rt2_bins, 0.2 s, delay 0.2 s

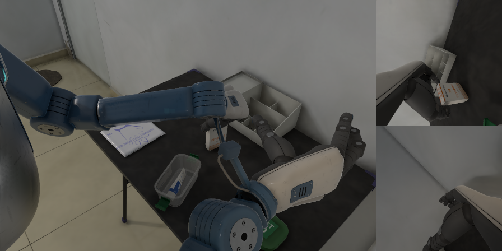R 603 -231 1083, 78 62 -9, 62 -77 12, 136, tips 21 -15 175, 30 148 177, 6 149 178, -18 150 173, -40 147 146. L 704 77 827, 11 56 -82, -98 19 0, 51, tips 21 -18 177, 22 -117 178, 9 -62 104, -14 -57 92, -30 -56 84. Camera 153 -425 1454, 49 58 -65, 76 -64 0

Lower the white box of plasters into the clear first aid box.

0 128 128 128 128 128 128 0 128 128 128 128 128 128 128 128 128 128 128 128 128 128 128 128 128 127 128 128 128 176 128 128 128 128 128 128 128 128 128 128 128 128 128 128 128
